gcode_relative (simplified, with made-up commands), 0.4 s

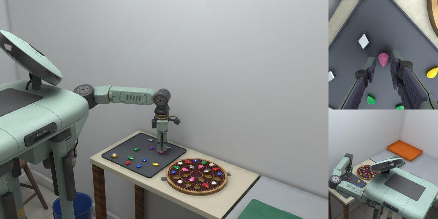R 679 -201 47, 0 0 -100, -82 -57 0, 27. Base. Camera -656 -950 913, 80 44 -41, 49 -87 2

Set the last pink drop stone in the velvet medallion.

G91 G1 X-0.6 Y0.7 Z-13.0
